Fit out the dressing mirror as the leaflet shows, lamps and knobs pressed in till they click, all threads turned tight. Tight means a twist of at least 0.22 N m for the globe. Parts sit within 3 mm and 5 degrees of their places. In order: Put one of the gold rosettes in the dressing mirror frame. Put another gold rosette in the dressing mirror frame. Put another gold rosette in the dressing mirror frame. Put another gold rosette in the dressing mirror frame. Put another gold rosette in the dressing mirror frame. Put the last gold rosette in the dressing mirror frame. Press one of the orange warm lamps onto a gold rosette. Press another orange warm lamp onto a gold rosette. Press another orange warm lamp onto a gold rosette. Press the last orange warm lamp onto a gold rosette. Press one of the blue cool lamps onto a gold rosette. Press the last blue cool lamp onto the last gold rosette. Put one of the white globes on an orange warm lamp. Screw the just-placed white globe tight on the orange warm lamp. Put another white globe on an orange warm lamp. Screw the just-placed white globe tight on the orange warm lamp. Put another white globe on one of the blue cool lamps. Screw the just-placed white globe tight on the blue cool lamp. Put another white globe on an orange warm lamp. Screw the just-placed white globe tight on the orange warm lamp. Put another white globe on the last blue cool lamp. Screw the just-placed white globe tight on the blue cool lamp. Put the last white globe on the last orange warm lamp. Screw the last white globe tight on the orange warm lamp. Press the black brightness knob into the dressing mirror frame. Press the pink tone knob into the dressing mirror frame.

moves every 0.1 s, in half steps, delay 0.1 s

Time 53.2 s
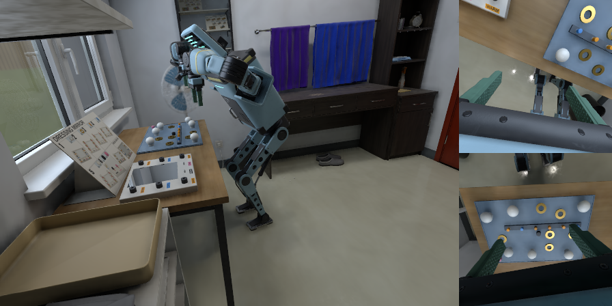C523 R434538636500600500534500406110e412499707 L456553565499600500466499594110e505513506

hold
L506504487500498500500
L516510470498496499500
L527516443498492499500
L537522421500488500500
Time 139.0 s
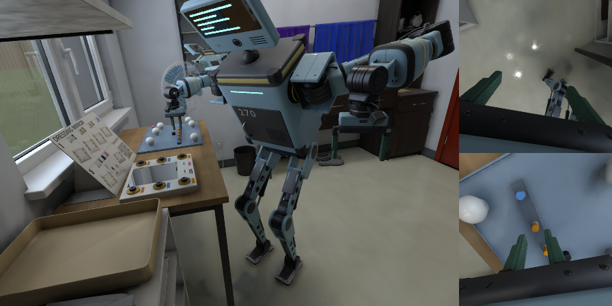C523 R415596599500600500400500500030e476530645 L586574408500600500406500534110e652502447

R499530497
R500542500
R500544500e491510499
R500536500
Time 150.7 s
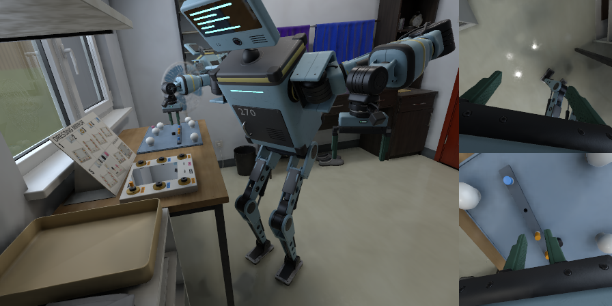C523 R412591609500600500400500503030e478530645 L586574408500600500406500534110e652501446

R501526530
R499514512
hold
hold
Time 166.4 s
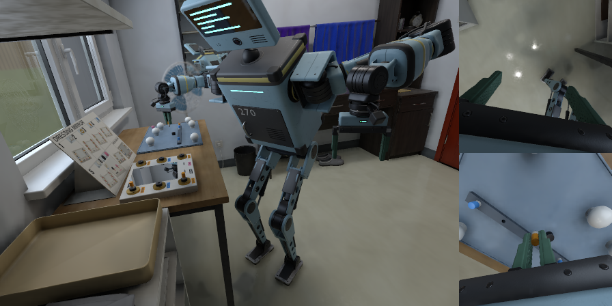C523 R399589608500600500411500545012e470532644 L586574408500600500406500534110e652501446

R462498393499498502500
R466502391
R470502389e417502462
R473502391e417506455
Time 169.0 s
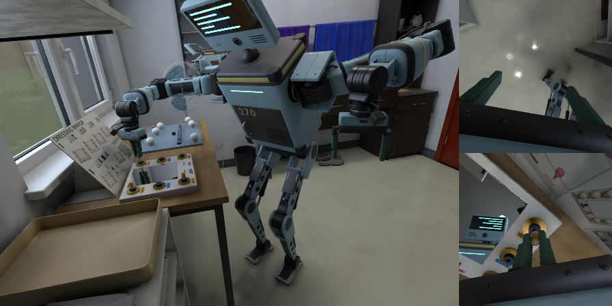C523 R388595504500600500410500543012e406532578 L586574408500600500406500534110e652501446

R502508501
R500510500
R500512500
R500512500
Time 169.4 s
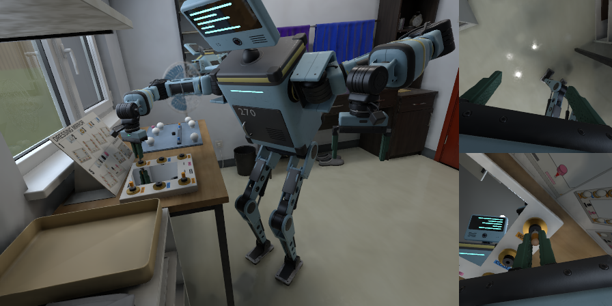C523 R388597504500600500410500543012e406533579 L586574408500600500406500534110e652501446

R500510500
R500510500
R500512500
R500514500
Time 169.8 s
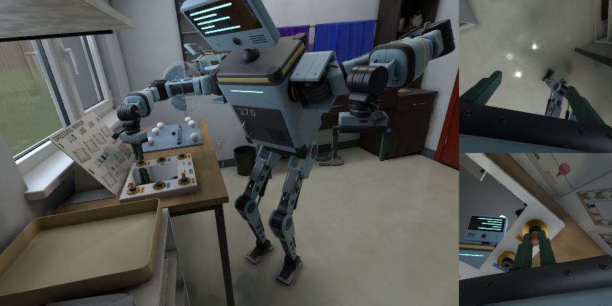C523 R388599504500600500410500543012e406534578 L586574408500600500406500534110e652501446

R500518500
R500524500
R500528500
R498502499
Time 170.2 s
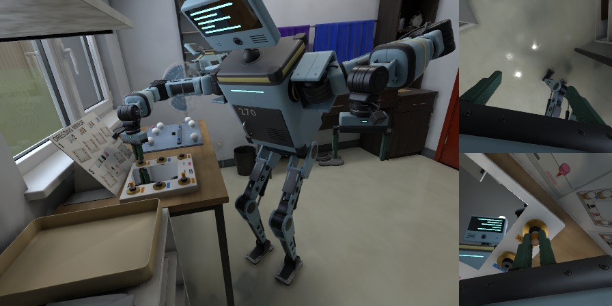C523 R388599504499600500410499543012e406534578 L586574409499600500406499534110e652501446

R498500499
hold
hold
hold
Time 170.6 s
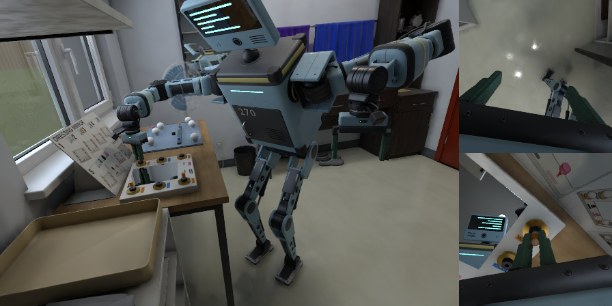C523 R388599504500600501410500543012e406534578 L586574408500600500406500534110e652501446

hold
R500498500
R500496500
hold
hold
R500500500500500500500
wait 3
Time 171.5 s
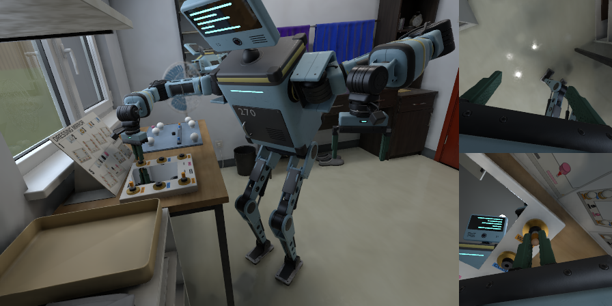C523 R388599504500600501410500543012e406534578 L586574408500600500406500534110e652501446

R500498500500500500518
R500496500
R500496500
R500498500
hold
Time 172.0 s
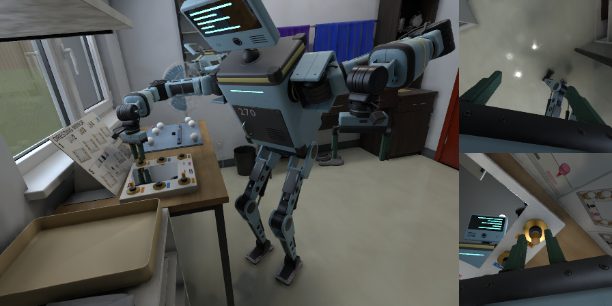C523 R388598504500600501410500543030e406534578 L586574408500600500406500534110e652501446

hold
R500494500
R500478500
R502466508
R502464528
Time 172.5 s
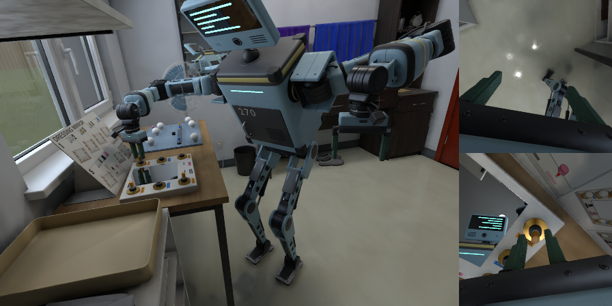C523 R388596504500600501410500543030e406533578 L586574408500600500406500534110e652501446

R504470554
R508478581
R511486600
R511490607
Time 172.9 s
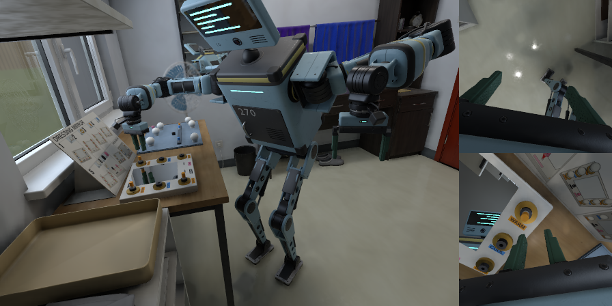C523 R389590515500600501410500543030e409531589 L586574408500600500406500534110e652501446

R510494609500500500500
R511496607
R513498608
R513498608
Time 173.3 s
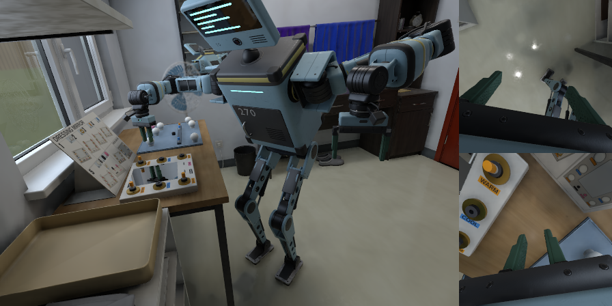C523 R391588538500600500410500543030e420531610 L586574408500600500406500534110e652501446

R511498607
R511498607e574504568
R512500610503500499500e577508561
R513500608e581508556
